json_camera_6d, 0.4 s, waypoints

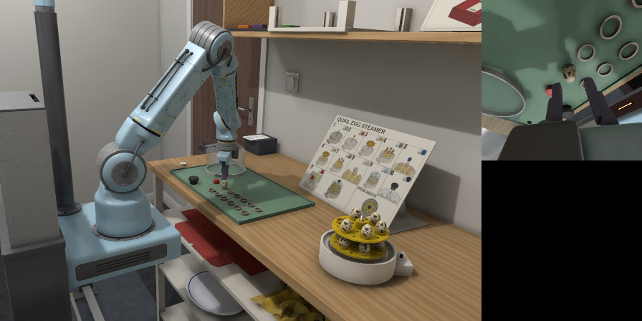R -53 44 1373, -4 96 29, -12 29 -95, 32. Base. Camera 514, 4 -95 -30
{"arm": {"position": [-0.053, 0.044, 1.373], "rotation": [0.991, 0.077, -0.107, -0.124, 0.286, -0.950], "gripper": 0.032}, "base": [0.000, 0.000, 0.000]}

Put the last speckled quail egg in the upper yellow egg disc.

{"arm": {"position": [-0.055, 0.071, 1.382], "rotation": [0.991, 0.077, -0.107, -0.124, 0.286, -0.950], "gripper": 0.032}, "base": [0.000, 0.000, 0.000]}
